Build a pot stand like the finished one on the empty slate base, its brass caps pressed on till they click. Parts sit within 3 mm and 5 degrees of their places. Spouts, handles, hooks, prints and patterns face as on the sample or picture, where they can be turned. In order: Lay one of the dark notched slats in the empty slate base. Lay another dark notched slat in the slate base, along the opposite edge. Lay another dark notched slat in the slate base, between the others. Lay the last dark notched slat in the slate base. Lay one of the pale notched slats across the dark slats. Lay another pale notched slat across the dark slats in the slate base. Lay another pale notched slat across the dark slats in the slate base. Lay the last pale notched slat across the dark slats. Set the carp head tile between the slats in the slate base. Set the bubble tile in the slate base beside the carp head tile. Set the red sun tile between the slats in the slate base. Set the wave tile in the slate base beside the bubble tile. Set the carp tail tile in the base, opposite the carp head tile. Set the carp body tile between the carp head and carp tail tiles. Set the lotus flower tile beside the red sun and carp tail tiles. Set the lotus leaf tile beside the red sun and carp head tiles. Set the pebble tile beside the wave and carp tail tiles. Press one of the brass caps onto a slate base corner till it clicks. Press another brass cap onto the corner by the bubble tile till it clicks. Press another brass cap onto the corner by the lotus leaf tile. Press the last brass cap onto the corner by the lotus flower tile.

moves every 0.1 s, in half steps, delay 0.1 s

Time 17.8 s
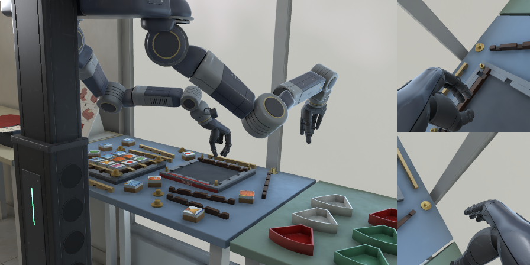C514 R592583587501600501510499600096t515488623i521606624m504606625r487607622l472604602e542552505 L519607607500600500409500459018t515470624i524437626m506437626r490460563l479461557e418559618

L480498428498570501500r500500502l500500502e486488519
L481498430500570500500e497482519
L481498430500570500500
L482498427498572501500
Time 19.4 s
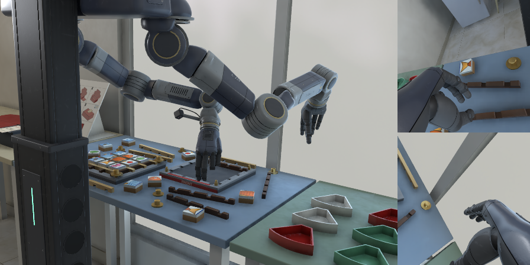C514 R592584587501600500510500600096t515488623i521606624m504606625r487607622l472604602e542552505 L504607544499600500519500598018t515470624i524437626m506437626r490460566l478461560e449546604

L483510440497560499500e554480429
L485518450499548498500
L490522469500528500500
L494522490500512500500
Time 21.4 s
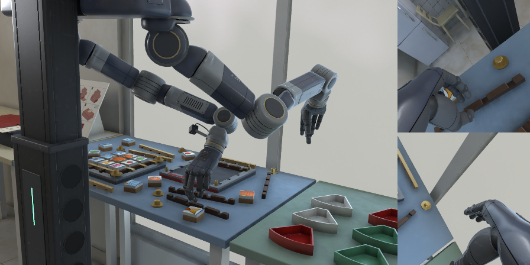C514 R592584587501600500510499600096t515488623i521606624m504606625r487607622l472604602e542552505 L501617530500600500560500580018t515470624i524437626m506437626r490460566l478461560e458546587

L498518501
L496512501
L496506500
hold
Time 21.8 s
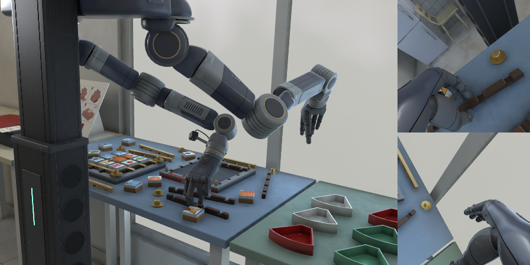C514 R592584587501600500510499600096t515488623i521606624m504606625r487607622l472604602e542552505 L501622531500600500560500580018t515470624i524437626m506437626r490460566l478461560e457548585

hold
Lt500496500i500505500m500505500
Lt500495500i500506500m500506500
Lt500495500i500506500m500506500
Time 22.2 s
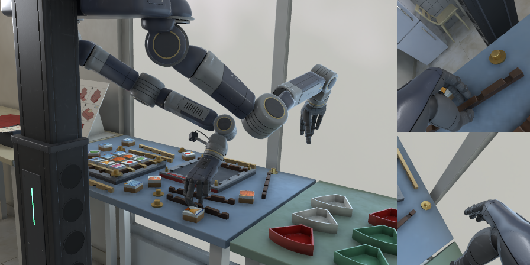C514 R592584587501600500510499600096t515488623i521606624m504606625r487607622l472604602e542552505 L501622530500600500560500580016t515469624i524438626m506438626r490460566l478461560e457548585

Lt500495500i500507500m500506500
Lt500497499i499502499m500502499
Lt500493498i499503498m500503498r500500499l501500499
Lt501490496i498504497m499504497r500500497l501500497
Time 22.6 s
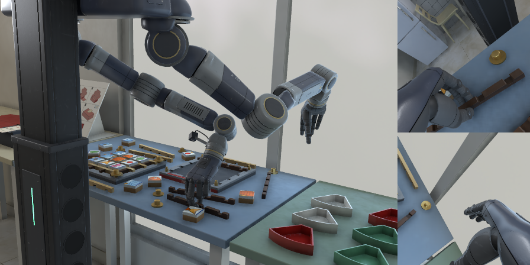C514 R592584587501600500510499600096t515488623i521606624m504606625r487607622l472604602e542552505 L501622530500600500560500580009t515467625i524443626m507443626r490460566l478461560e457548585

L497490499
L498478501t501490497i499505499m499505498r500500497l501500497
L498460505502500499500m500505498r500500497l501500497
L494448513e504478531
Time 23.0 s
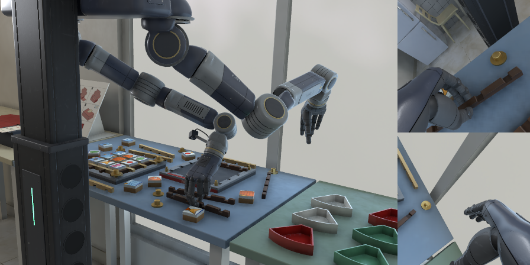C514 R592584587501600500510499600096t515488623i521606624m504606625r487607622l472604602e542552505 L501619531500600500560500580008t515465624i524442626m506443625r490460562l479461556e457546587

L493446537504500499500i499506498r500500497l500500498
R496498500 L493450565505500496500
L492464589507498495500r500499497l500499498
L489480603509498494500
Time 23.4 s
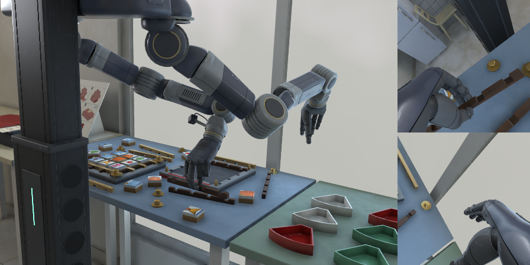C514 R591584587501600501510499600096t515488623i521606624m504606625r487607622l472604602e542552505 L501608541503600503560496580008t515466624i524443626m506443625r490460559l479461554e454542600

L489492610510500494500e467486563
L489498610510500494500r499499499l500499499e467484558
L491502607510498494500e464488551
L490504605509498494500e466492544
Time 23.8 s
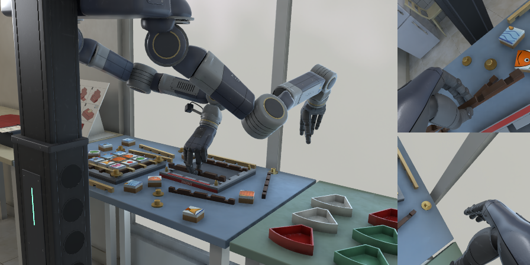C514 R591584587501600500510500600096t515488623i521606624m504606625r487607622l472604602e542552505 L499606563507599510559488580008t515466624i524443626m506443625r490459557l479460552e448540611

L492510594507500495500r500498499l500499499e470494533
L491516576507500495500
L494520545
L497520519504500499500
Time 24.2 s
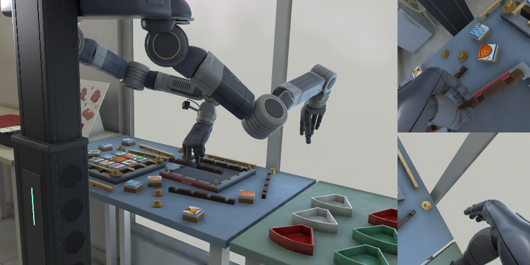C514 R591584587501600500510500600096t515488623i521606624m504606625r487607622l472604602e542552505 L498609584511598515558481579008t515466624i524443626m506443625r490458556l478458551e441540619

L497512503
L497502499502500499500
hold
hold
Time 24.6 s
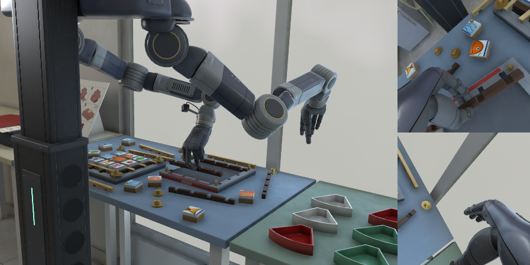C514 R591584587501600501510499600096t515488623i521606624m504606625r487607622l472604602e542552505 L498612587512598517558480579008t515466624i524443626m506443625r490457556l478458551e440541619

L497506499497500499500
L497512499496500500500
L497516499
L497518499498500501500
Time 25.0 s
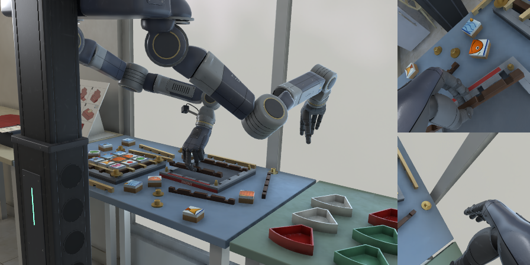C514 R591584587501600500510499600096t515488623i521606624m504606625r487607622l472604602e542552505 L498613587512598515558481579008t515466624i524443626m506443625r490457556l478458551e440542618

L496514500
L496510500
L496506500
L496504500
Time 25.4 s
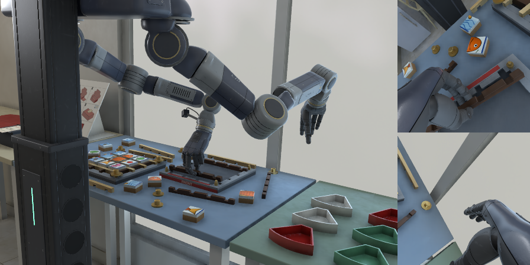C514 R591584587501600500510499600096t515488623i521606624m504606625r487607622l472604602e542552505 L498616587512598514558482579008t515466624i524443626m506443625r490457556l478458551e440543618

L496504500501500502500
L497504497501500504500
L496502495501500504500
L494500496497500503500
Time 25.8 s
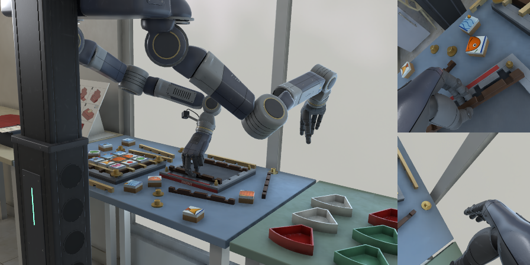C514 R591584587501600500510499600096t515488623i521606624m504606625r487607622l472604602e542552505 L498618587510598515558482579008t515466624i524443626m506443625r490457556l478458551e441543617

L497500499487500510500
L501500502480500514500
L501502504480500514500
L502502506485500510500
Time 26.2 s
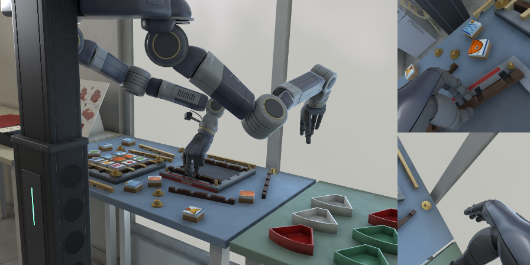C514 R591584587501600500510499600096t515488623i521606624m504606625r487607622l472604602e542552505 L498618586503600506559493580008t515466624i524443626m506443625r490457556l478458551e443544613

L499502503491500506500
L498500501
hold
hold
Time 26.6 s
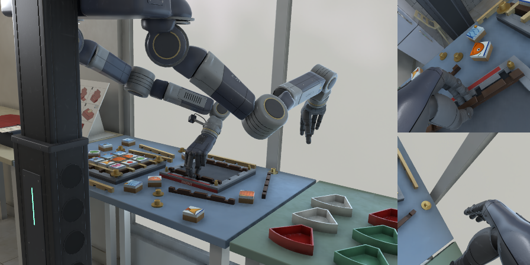C514 R591584587501600500510499600096t515488623i521606624m504606625r487607622l472604602e542552505 L498619587497600498559503581008t515466624i524443626m506443625r490457556l478458551e447544610

Lt500493498i500504499m500503499
Lt500498500i500501500m500501500
Lt500501500i500499500m500499500
Lt500502500i499498500m500498500
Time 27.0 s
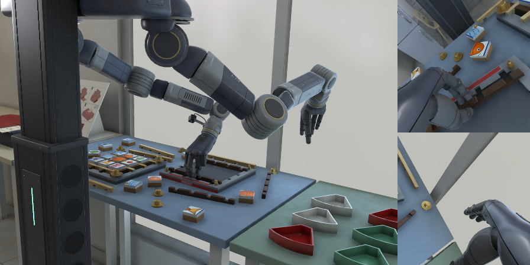C514 R591584587501600500510499600096t515488623i521606624m504606625r487607622l472604602e542552505 L498619587498600499559503581010t515467625i524442626m507442626r490457556l478458551e447544609

L496490500t500503500i500497500m500497500
L497478497t500504500i500495500m500496500
L497462493499498498500t500502500i500495500m500496500r500500501l500500501e496484517
L499452481499496498500i500497500r500500503l500502504e495482519
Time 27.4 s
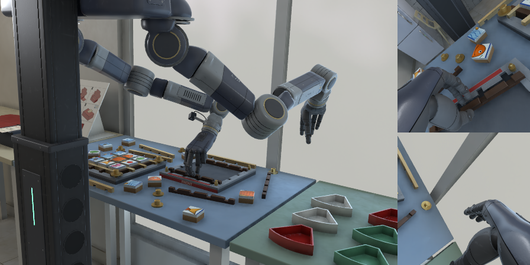C514 R591584587501600500510499600096t515488623i521606624m504606625r487607622l472604602e542552505 L498616586498600499559502581017t515470625i524438626m507438626r490457556l478458551e446543611

L506456450501492497500r500501504l500501503e500492506
L512470420502486499500r500502507l501502505e508500493
L515484397502482499500l500500503e515506479
L517496390499480498500r500500503l500500503e518512469
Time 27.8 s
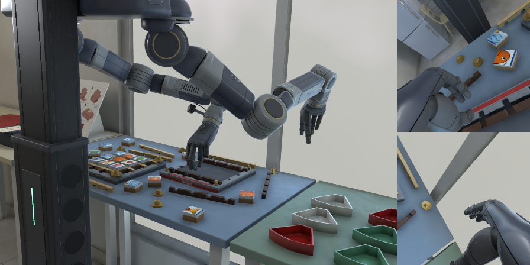C514 R591584587500600500510500600096t515488623i521606624m504606625r487607622l472604602e542552505 L501607570499600500551500586019t515470625i524436626m507436626r490459563l478460556e447542611

L515508397499482498500r500500502l500500502
L512518416499486498500
L505522448499492498500
L500522478499496498500r500501501l501500501
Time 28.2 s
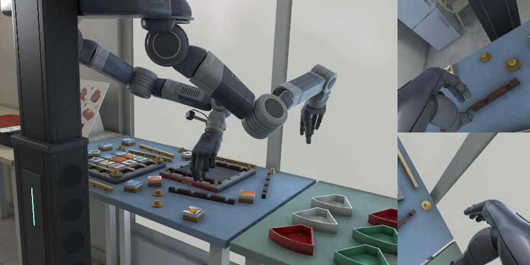C514 R591584587501600501510499600096t515488623i521606624m504606625r487607622l472604602e542552505 L504610553500600500542500591019t515470625i524436626m507436626r490459565l478460558e450544605

L498514494
Lr500500501
L498500501l500501501
hold
hold
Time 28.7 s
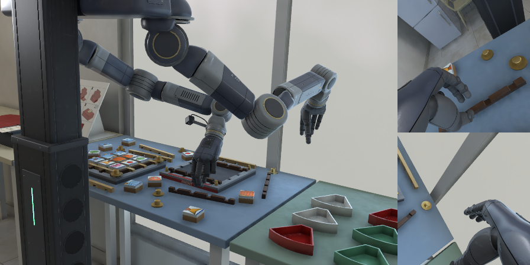C514 R591584587501600500510500600096t515488623i521606624m504606625r487607622l472604602e542552505 L504613551500600500541500591019t515470625i524436626m507436626r490460566l479461560e450546603

L497506499
L498514501502500499500
L498520501
L496524500
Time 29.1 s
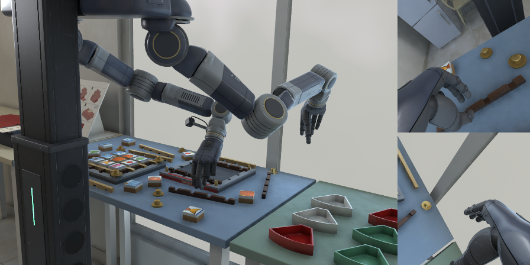C514 R591584587501600500510499600096t515488623i521606624m504606625r487607622l472604602e542552505 L505616551500600500541500591019t515470625i524436626m507436626r490460566l479461560e450547602

L496526500500500500500
L497522499
L497516499
L497512499
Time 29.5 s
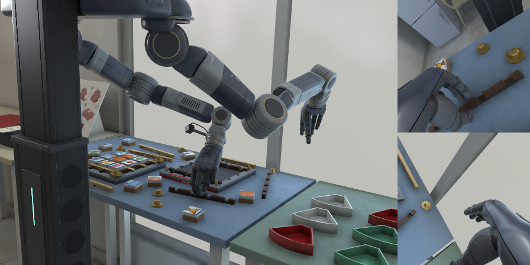C514 R591584587501600500510499600096t515488623i521606624m504606625r487607622l472604602e542552505 L504621551500600500541500591019t515470625i524436626m507436626r490460566l479461560e450548600

hold
hold
hold
Lt500494500i500507500m500506500
hold
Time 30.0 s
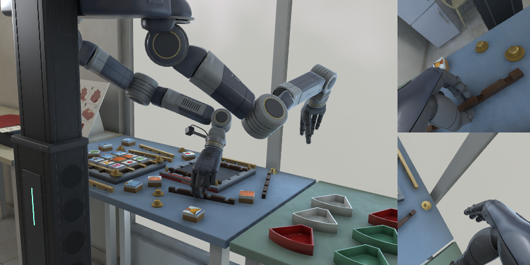C514 R591584587501600500510499600096t515488623i521606624m504606625r487607622l472604602e542552505 L504622551500600500541500591019t515470625i524436626m507436626r490460566l479461560e450549599

Lt500494499i500507499m500506499
Lt500499499i500506499m500507499
Lt500495499i499504499m500503499r500500499l500500499
Lt501490497i499504498m499503498r500500497l501500498
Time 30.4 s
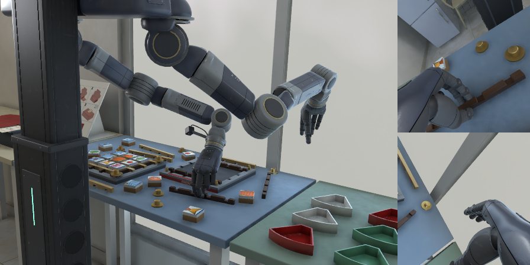C514 R591584587501600500510499600096t515488623i521606624m504606625r487607622l472604602e542552505 L504622551500600500541500591009t515467625i524443626m507442626r490460566l479461560e450549599

L497494499t502487497l501500497
L497484499i499504499m499504498r500500497
L498466501500498500500t501490497i499506499m500505498r500500497l501500497e500484517
L498448505500492500500r500500497e497480529
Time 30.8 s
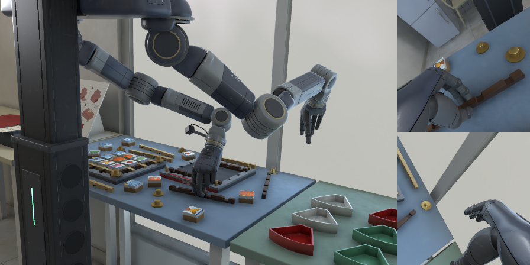C514 R591584587501600500510499600096t515488623i521606624m504606625r487607622l472604602e542552505 L504620551500600500541500591008t515465624i524442626m506442626r490460563l479461557e450549600

L496442512500478500500e480486542
L499446524500458500500r500500497l500500498e461496554
L499460535500440500500e444508559
L496478540498428501500r500499497l500499498e430518556
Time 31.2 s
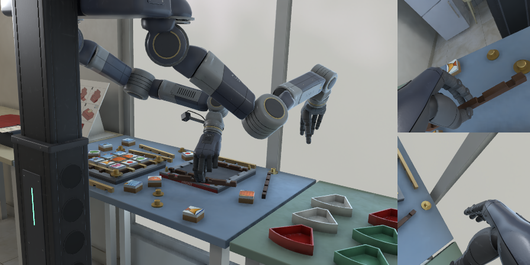C514 R591584587501600501510499600096t515488623i521606624m504606625r487607622l472604602e542552505 L505608555500600501518499598008t515465624i524443626m507442626r491460560l479461554e442546613

L497492542498424501500e427520548
L499498541500422500500e427518539
L499498541500422500500t502490497r499499499l500499499e431516532
L499498541500424500500e436514523
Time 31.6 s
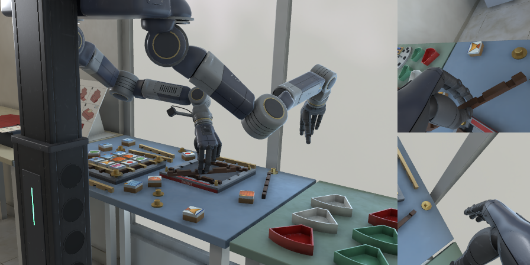C514 R591584587500600500510500600096t515488623i521606624m504606625r487607622l472604602e542552505 L505606565500600500460500592008t515465624i524443626m507442626r491459558l479460552e425551622

L500500543500422500500e442514516
L499500541502422499500r500499499l500499499
L499498541503422497500
L499498541502422495500
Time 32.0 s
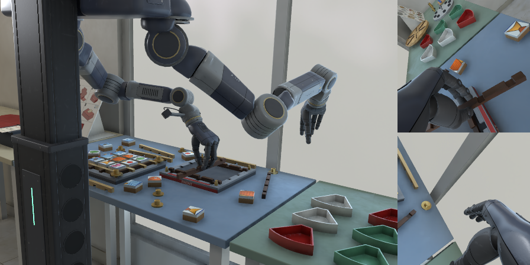C514 R591584587501600500510499600096t515488623i521606624m504606625r487607622l472604602e542552505 L505606575500600501415500553008t515465624i524443626m507442626r490458557l478459551e413555624

L499500541504422494500
L499500541508422493500
L498498544507422491500
L498500544506422489500
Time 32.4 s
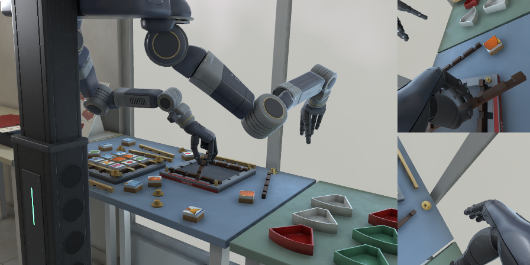C514 R591584587500600500510499600096t515488623i521606624m504606625r487607622l472604602e542552505 L506606584505600505400505497008t515465624i524443626m507442626r490458556l478458551e407567614

L498502544506422487500e507538446
L497504542505422485500e518528452
L498508539503426486500e525520460
L497516536502436488500e529512469
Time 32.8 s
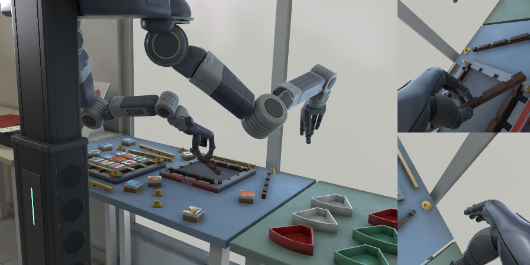C514 R591584587501600500510499600096t515488623i521606624m504606625r487607622l472604602e542552505 L506606593510599511416514448008t515465624i524443626m507442626r490458556l478458551e408573606

L497520525503452490500e524506478
L496524512502474495500
L496520506501490497500
hold
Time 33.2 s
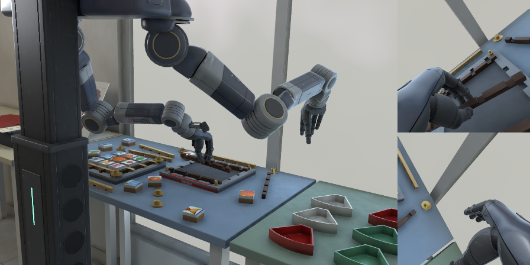C514 R592584587501600500510499600096t515488623i521606624m504606625r487607622l472604602e542552505 L507610598512598516441520422008t515465624i524443626m507442626r490458556l478458551e412575600

hold
hold
L497506499503496497500
L496514500504494494500
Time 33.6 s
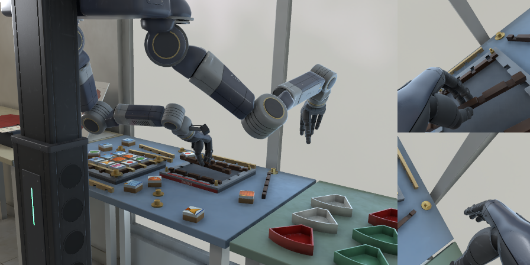C514 R591584587501600500510499600096t515488623i521606624m504606625r487607622l472604602e542552505 L506611599512598517442521421008t515465624i524443626m507442626r490458556l478458551e412575600

L496518500503496497500
L496518501501498497500
L498514501501498497500
L497510499i498506497r500499499
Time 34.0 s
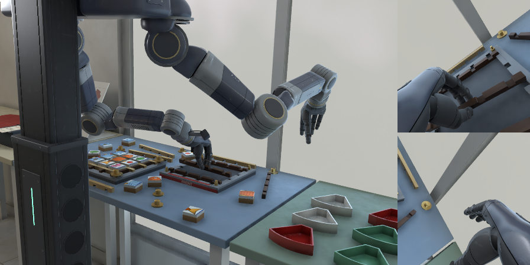C514 R591584587501600500510499600096t515488623i521606624m504606625r487607622l472604602e542552505 L506616599515597519446524419008t515465624i524443626m507442626r490458556l478458551e411576598

L499506498
L499504498499500498500
L497502499499500496500
L495504498497500497500
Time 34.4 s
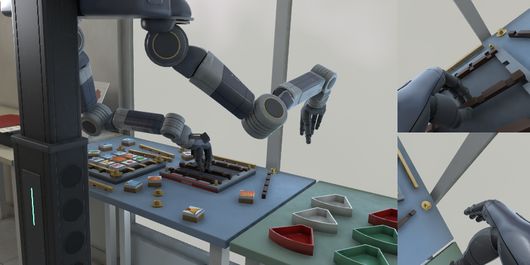C514 R591584587501600500510499600096t515488623i521606624m504606625r487607622l472604602e542552505 L507617599515597519446525419008t515466624i524443625m507442626r490457556l478458551e411576597

L494502496496500500500
L492502497494500502500
L496500501488500509500
L500500504480500514500
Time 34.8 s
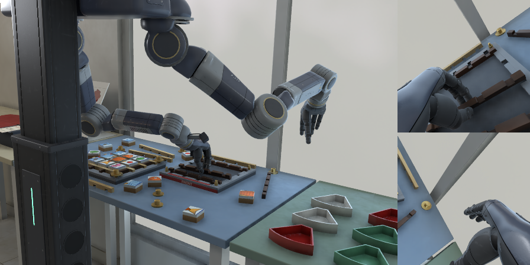C514 R591584587501600500510499600096t515488623i521606624m504606625r487607622l472604602e542552505 L506618598515598515446521418008t515466624i524443625m507442626r490457556l478458551e410576597

L502502506480500514500
L502504506483500511500
hold
hold
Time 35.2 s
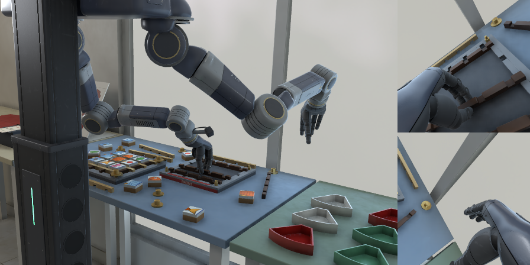C514 R591584587501600500510500600096t515488623i521606624m504606625r487607622l472604602e542552505 L506619599505600501445504416008t515466624i524443625m507442626r490457556l478458551e413575599

hold
L498498501500500500500
Ri501500500r500492501l500499501
Ri502500500m501500500r500462496l502480507
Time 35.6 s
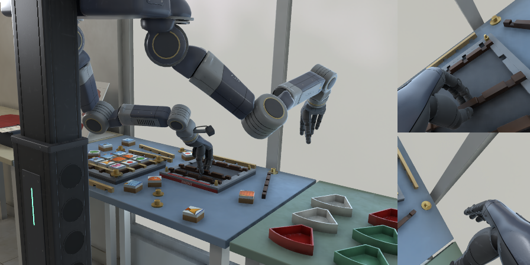C514 R591584587501600500510499600096t515488623i521606624m504606625r488605622l472604602e542552505 L506619599505600501445504417008t515466624i524443625m507442626r490457556l478458551e413575599

Ri502500500m502500500r502437471l505448498
Rm502500500r502448450l507438471
Rr502475452l505460452
Rr501496474l502488464
